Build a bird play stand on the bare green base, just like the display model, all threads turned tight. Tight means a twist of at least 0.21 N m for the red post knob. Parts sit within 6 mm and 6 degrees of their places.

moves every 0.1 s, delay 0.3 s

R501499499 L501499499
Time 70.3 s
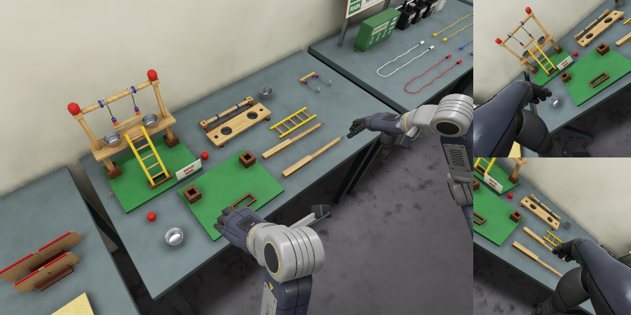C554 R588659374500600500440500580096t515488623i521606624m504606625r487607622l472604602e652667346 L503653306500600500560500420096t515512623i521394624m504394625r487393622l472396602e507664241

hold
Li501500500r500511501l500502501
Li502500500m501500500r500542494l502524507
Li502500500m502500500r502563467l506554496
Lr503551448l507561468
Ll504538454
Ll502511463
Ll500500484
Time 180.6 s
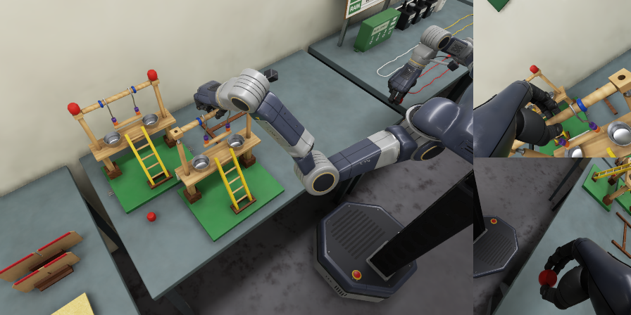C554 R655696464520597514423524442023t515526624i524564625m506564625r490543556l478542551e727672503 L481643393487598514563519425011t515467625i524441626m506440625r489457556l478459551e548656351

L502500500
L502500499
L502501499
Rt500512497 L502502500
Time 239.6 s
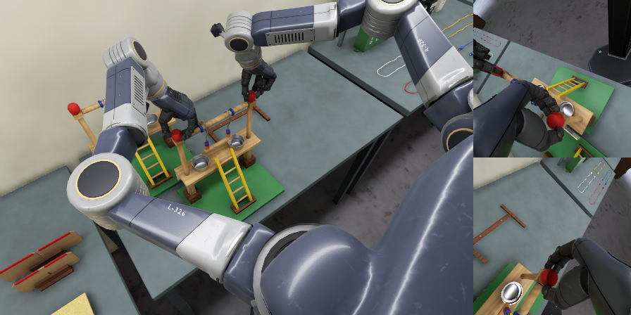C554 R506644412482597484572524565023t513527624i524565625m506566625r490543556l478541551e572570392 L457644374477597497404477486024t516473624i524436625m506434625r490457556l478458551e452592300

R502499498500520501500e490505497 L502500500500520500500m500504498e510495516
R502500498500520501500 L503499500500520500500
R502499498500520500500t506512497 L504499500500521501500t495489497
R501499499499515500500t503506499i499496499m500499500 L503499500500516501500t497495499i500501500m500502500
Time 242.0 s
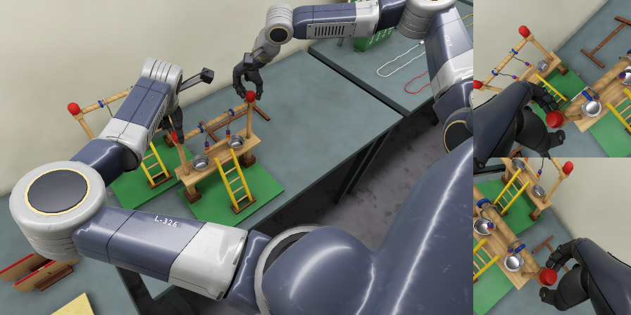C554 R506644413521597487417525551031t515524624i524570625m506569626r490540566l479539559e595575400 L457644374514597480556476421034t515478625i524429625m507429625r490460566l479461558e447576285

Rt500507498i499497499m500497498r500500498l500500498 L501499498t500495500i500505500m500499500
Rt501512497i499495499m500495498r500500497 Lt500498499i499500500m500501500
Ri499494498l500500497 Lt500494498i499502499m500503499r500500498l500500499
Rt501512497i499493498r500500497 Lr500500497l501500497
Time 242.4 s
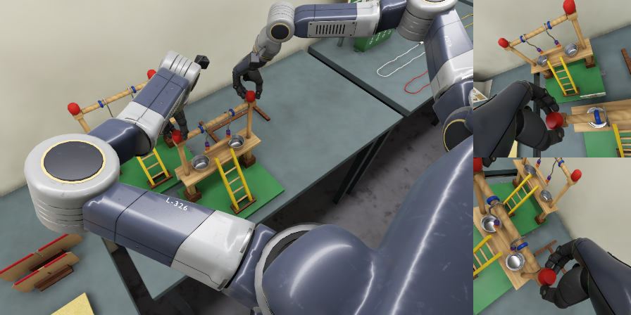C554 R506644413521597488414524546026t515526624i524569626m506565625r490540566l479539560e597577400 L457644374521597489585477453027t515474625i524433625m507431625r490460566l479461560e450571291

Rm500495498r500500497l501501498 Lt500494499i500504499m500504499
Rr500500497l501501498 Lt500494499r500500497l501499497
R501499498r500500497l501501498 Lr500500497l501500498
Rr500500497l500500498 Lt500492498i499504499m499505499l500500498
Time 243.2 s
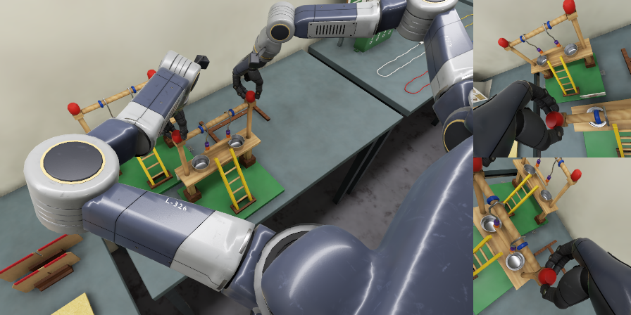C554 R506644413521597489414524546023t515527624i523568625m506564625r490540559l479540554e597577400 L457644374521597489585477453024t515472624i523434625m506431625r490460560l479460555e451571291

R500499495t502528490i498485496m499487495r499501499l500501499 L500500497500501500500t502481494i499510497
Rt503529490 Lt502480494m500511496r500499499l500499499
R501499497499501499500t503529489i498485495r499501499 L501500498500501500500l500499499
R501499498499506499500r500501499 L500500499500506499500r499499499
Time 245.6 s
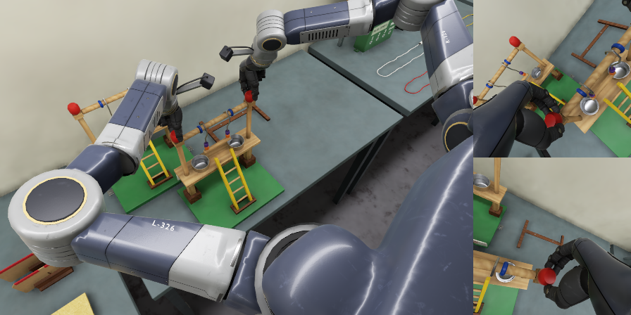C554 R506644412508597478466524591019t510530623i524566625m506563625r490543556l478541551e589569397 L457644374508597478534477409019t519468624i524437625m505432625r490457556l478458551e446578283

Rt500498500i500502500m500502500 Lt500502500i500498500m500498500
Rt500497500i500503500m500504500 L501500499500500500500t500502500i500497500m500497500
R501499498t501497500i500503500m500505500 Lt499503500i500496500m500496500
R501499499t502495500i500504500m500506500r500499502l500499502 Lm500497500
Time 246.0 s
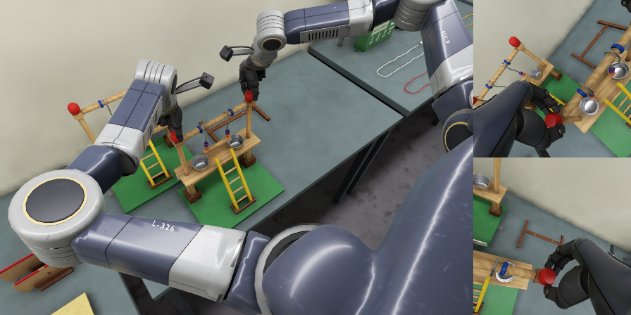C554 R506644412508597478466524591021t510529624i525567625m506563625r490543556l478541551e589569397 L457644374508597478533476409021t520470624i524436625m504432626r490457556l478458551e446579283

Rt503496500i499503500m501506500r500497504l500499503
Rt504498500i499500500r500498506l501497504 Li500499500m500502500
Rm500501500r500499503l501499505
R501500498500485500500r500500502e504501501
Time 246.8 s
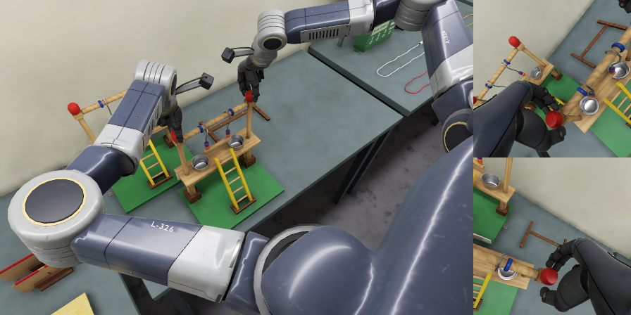C554 R506644412515597480444524579033t514523624i524571625m506571625r490540562l479539557e592571398 L457644374508597478533476409028t519473624i525431625m504430626r490457556l478458551e446579283

R501499499501474501500t501505500 L500499498
Rt501508499m500497499r500500501l501500500 Lt497497500i499504500m501506500
Rt502516496i499493498m500494497r500500497l501500497 Lt499492497m500503498l500500501
R501499499500501500500t503526491i498488496m500490495 L500500498500501500500t501481494i499507497m500507496r500500498l500500498
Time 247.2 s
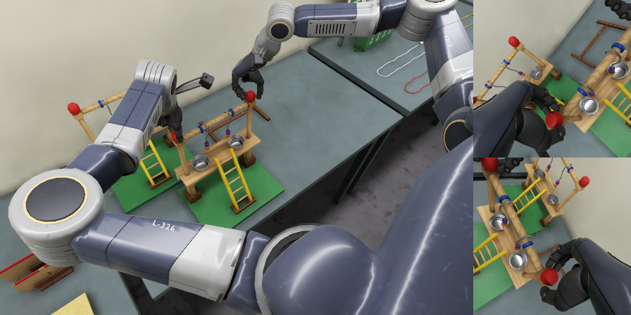C554 R506644412522597492409524534029t515525624i524569625m506569625r490540565l478539559e596577400 L457644374509597478533476409026t517473625i524433626m506431626r490459561l479461555e446578283

Rm500489496r500500497 Lt501477492i498509496m500509495r500500497l501500497
R501499499500502500500t503526491i498485496m499487496r500500497l501500498 L500499498500500500500t501477492i498511496m500511495
R501499499500506499500t503525491l501501498 Lt502474490i498513496m499514495r500500497l501499497
R501499499500511499500r500500497l500501498 Lt502474490i498514496r500500497
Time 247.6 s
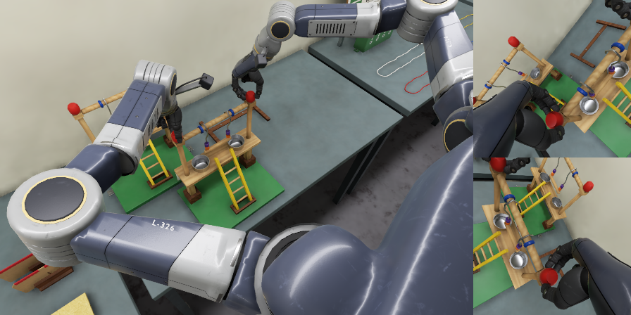C554 R506644412522597493408523532023t515529623i524567625m506567624r490540563l479539557e597578400 L457644373508597478533476409023t517471624i524434625m506432625r490459564l479461558e446578283

R502499499500513500500r500500497l500500498 Ll500500498
R502499499500513500500 Lr500500497l500500498
R502499499500513499500t507526491r500501498l500501498
R502500499500514499500 Lt501475491i498513496r500499497l500499498
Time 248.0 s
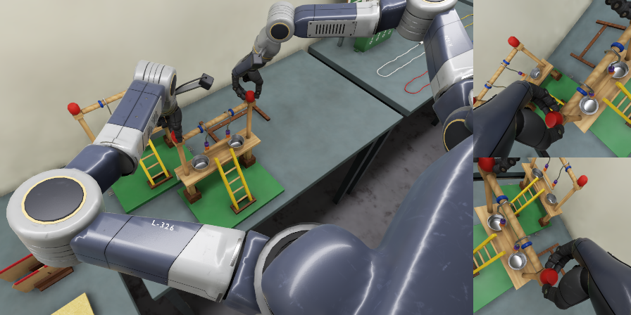C554 R506644412521597490412524542022t512529623i524567625m506567625r490540560l479540554e597577400 L457644374509597478533476409021t518470624i524434625m505432625r490460561l479460555e446578283

R502499500501514500500
R502499500501513500500t510526490i498488496r499501499l500501499 Lt501477491i498512496m501513495l500499498
R501500499500513499500
R501499499500514499500e491494497 Lt501478492r500499499l500499499
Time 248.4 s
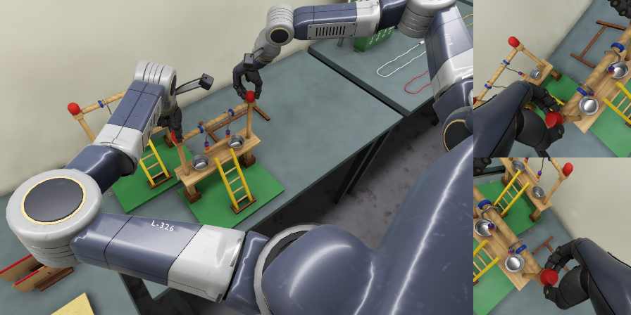C554 R506644412518597486423523560022t510529623i524566625m505567625r491541558l479541552e596574399 L457644373509597478533476408021t518470624i524435625m505432625r490459558l479460552e446578283

R501499499500514499500t512525491i496487496r500501499l500500499
R501499499500513499500
R501499499500513500500 Lt501478492i498511497m499512496r499499499l500499500
R502499499500514500500
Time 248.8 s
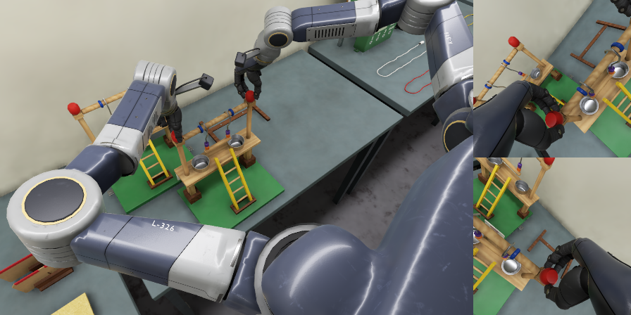C554 R506644412516597483435523572021t509530623i525566625m505567625r490542557l478542551e594572399 L457644374508597478533477409021t518470624i525435625m506432625r490458557l478459551e446578283

R502499499500514499500t512526490r500501500e490495497
R502499499500514499500 Lt501479493
R502499499500514499500
R502499500500512499500
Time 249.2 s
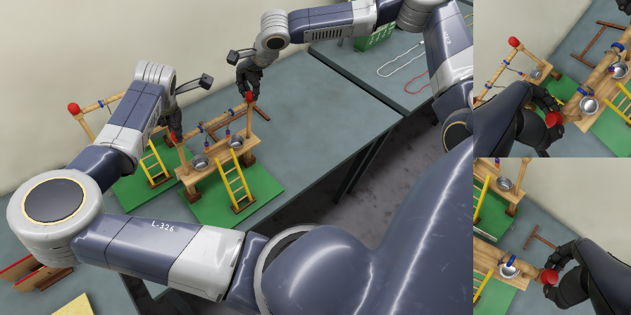C554 R506644412512597480450523583021t511530623i524566625m505567625r490542556l478542551e592571398 L457644374509597478533476408021t518470624i525434625m505432625r490457556l478458551e446578283

R502499500500507500500
Rt514526490
hold
hold
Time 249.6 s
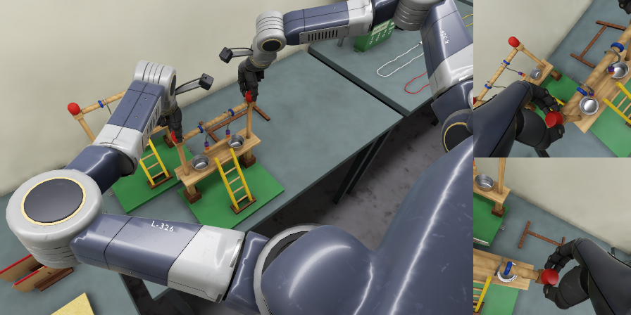C554 R506644412508597478465523591021t511530623i524565625m505567625r490543556l478542551e589569397 L457644374509597478533477408021t518470624i525434625m505432625r490457556l478458551e446578283

R502499499t510518495i498491498m500491497
Rt502504499i499498499m500498499
R501499499t499499500i500501500m500501500
Rt500498500i500503500m500503500
Rt500497500i500503500m500504500
R501500498500499500500i500503500
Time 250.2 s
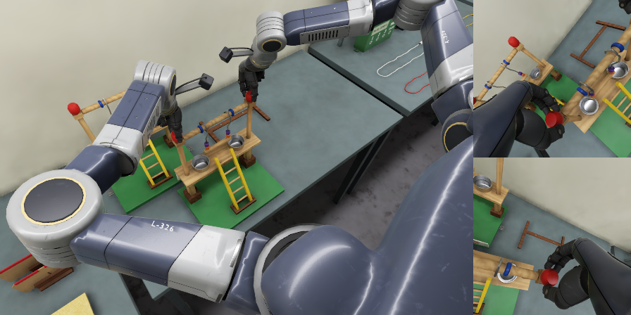C554 R506644412508597478465523591023t511528624i525566625m505567625r490543556l478542551e589569397 L457644373509597478533476408021t518470624i525435625m505432625r490457556l478458551e446578283

Rm500501500
Rm500499500
Rt502498500i499500500r500500503l500499501
Rt503498500i499500500r500498506l501498505
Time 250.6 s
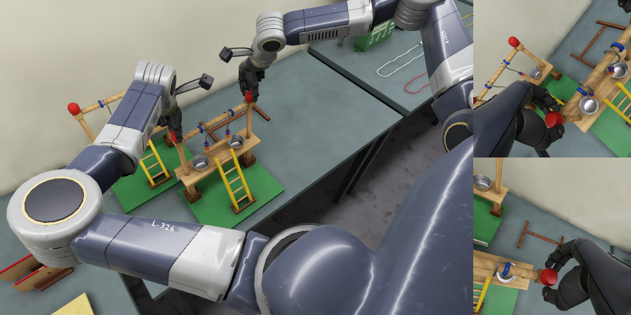C554 R506644412508597478465523591030t511525624i525570625m506571625r490543556l478542551e589569397 L457644373508597478533476409021t518470624i525435625m505432625r490457556l478458551e446578283

R500499498m501501500r500499504l500499504
Rr500498506l501499506
Lt501480493i498510497m501511496
Rt501500500r500498503l501499504
Rr500500502l500500502 L501499499
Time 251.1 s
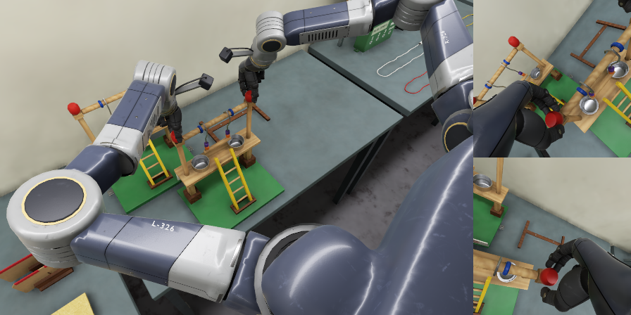C554 R506644412508597478465523591032t514523624i524570625m506570625r490542561l478540554e589569397 L457644373508597478533476409021t518470624i525435625m505432625r490457556l478458551e446578283

hold
Rt501496500i500504500m500503500r500500501 Lt501490497i499505499m500506498
R501499498500501500500 Lt499500500i500501500m499500500
Lt500501500i500498500m500498500
L500499498t500502500i500497500m500497500
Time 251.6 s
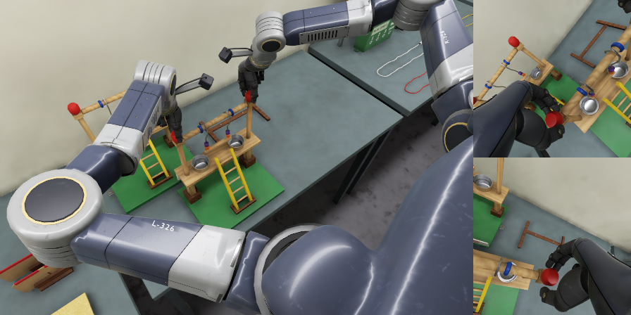C554 R506644412508597478465523591033t515523624i524570625m506571625r490540566l479539559e589569397 L457644373508597478533476409021t518470624i525435625m506432625r490457556l478458551e446578283

R501499499500499500500 Lt500503500i500496500m500496500
Lt499509500i499493500m500493500r500501502l500501501
Lt498508500i499493500m500495500r501503503l501502505
Lt498505500i499495500m501499500r500502506l500501503
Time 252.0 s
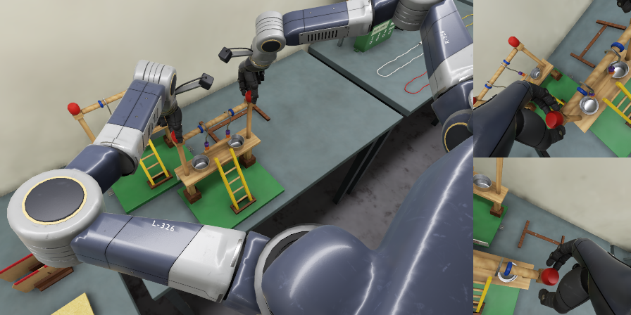C554 R506644411508597478466523591040t515519624i524574625m507574625r490540566l479539559e589569397 L457644373508597478533476409026t518472624i525432625m506430625r490457556l478458551e446578283

Lt498502500i499499500r500501504l501502505
R501500499 Ll501501504
Li500501500r500500502
L502500499t499500500i500501500r500500502
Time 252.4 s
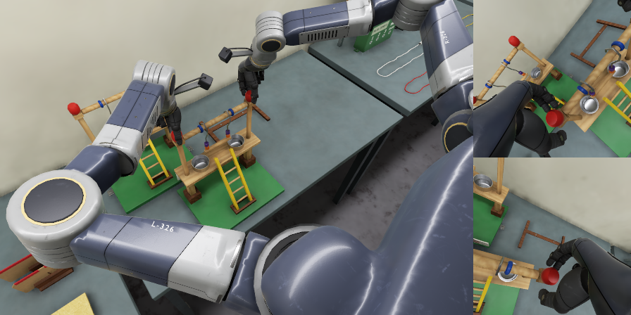C554 R506644411508597478465523591040t515519624i524574625m507574625r490540566l479539559e589569397 L456644373509597478533476409041t517480624i524425625m506424625r490460559l478460554e446578283

R502500500 Lr500500502l500500502
Lr500500502
L502499499r500500502
Lr500500502
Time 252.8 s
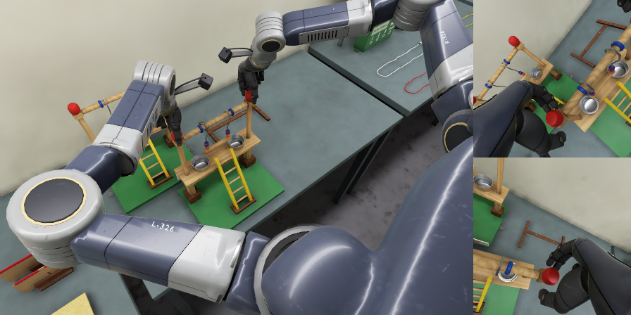C554 R506644411508597478465523591040t515519624i524574625m507574625r490540566l479539559e589569397 L457644373509597478533476409040t515481624i524425625m507425625r490460563l479461558e446578283

R501497499 L501497499
R501487499 L501489499
R502476499e502487496 L500478498
R508472501500498502500e512489498 L498470495
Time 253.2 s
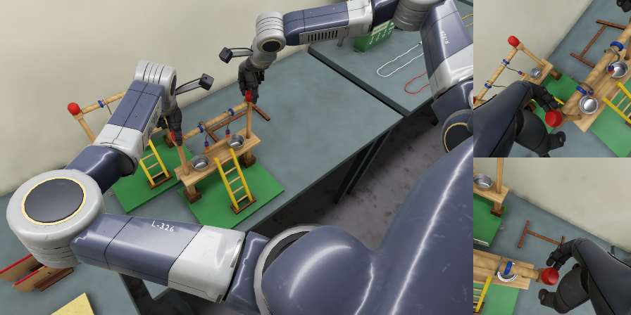C554 R506644412508597478465523591040t515519624i524574625m506574625r490540566l479539559e589569397 L457644373509597478533476409040t515481624i524426625m507425625r490460566l478461560e446578283

R516475504501495505500e528504505 L494469492
R529489510502490511500e554524511 L484479484500500499500e496504486
R541506517503485516500e574534508 L474492477e492516478
R546520521506483518500e580538498 L468503474e493515475
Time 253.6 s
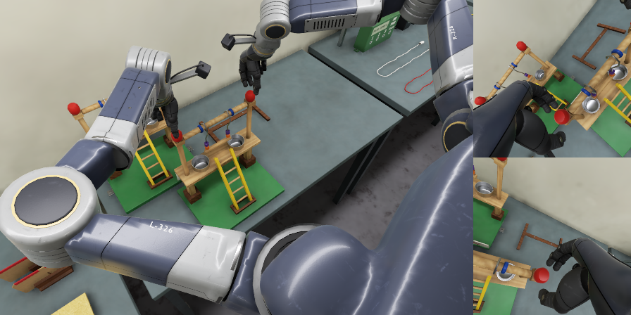C554 R508635412507597479463522590040t515519624i524574625m507574625r490540566l479539559e592565396 L456634372508597478533476409040t515481624i524426625m507425625r490460566l478461560e447575282

R543528521510483518500e573541489 L467507475e496510477
R531526518514487514500 L474507479e498506484
R517518514517492508500 L483504486500500501500e499503490
R501496506517500501500 L491502493e499503498
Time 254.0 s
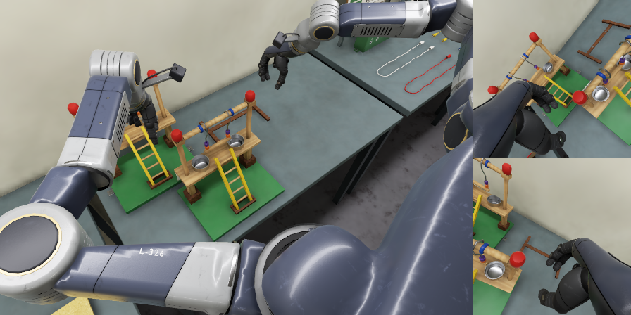C554 R526641422485598487438501578040t515519624i524574625m506574625r490540566l479539559e628581397 L442632361509597478533476409040t515481624i524426625m507425625r490460566l478461560e444578270

R491476500516507498500 L496501497
R489471498513509497500
R492476498509508497500
R497486498
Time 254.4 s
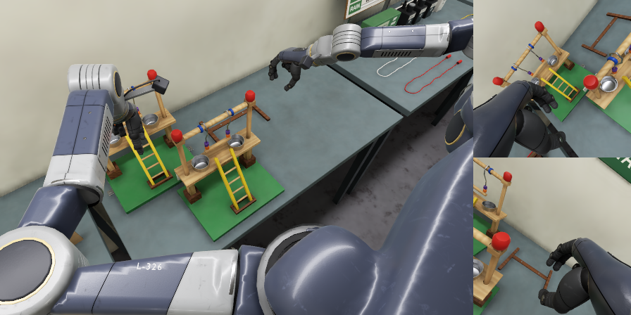C554 R529642427480598508435481573040t515519624i524574625m506574625r490540566l479539559e635586394 L437633358509597478533476409040t515481624i524426625m507425625r490460566l478461560e444579266

hold
hold
hold
hold
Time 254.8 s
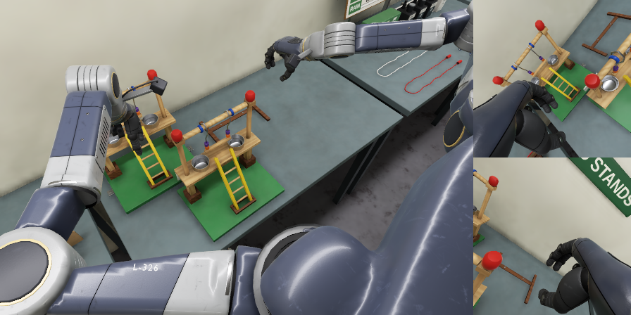C554 R526634427484597520441474576040t515519624i524574625m506574625r490540566l479539559e629582396 L437634358509597478533476409040t515481624i524426625m507425625r490460566l478461560e444580266

hold
hold
R500499499
hold
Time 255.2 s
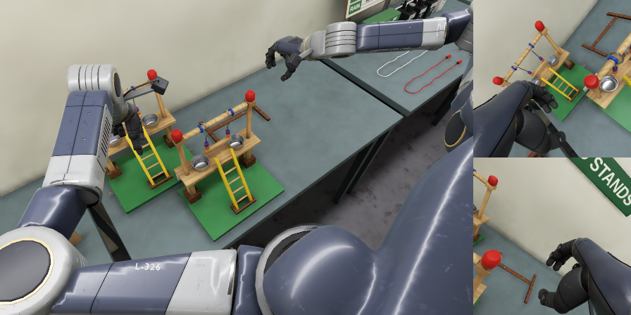C554 R526634427484597520441474576040t515519624i524574625m506574625r490540566l479539559e629582396 L437634358509597478533476409040t515481624i524426625m507425625r490460566l478461560e444579266

hold
hold
hold
hold
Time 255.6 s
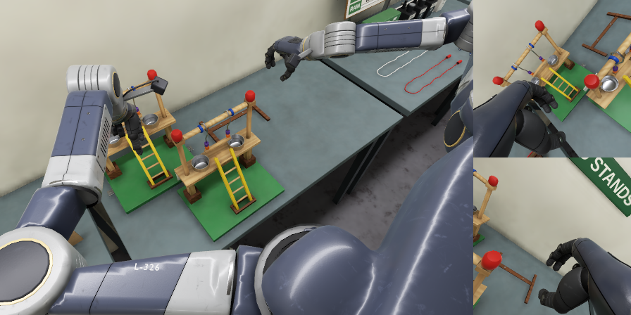C554 R526634427484597520441474576040t515519624i524574625m506574625r490540566l479539559e629582396 L437634358509597478533476409040t515481624i524426625m507425625r490460566l478461560e444579266

hold
hold
hold
hold
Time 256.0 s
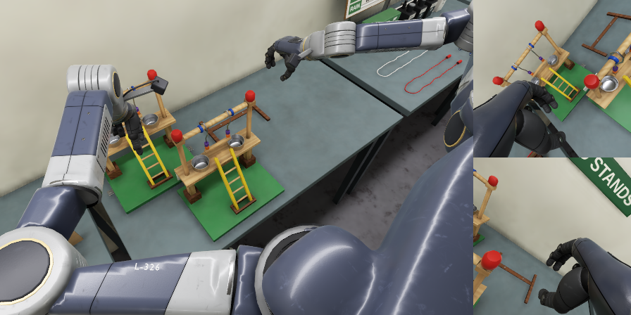C554 R526634427484597520441474576040t515519624i524574625m506574625r490540566l479539559e629582396 L437634358509597478533476409040t515481624i524426625m507425625r490460566l478461560e444579266

done
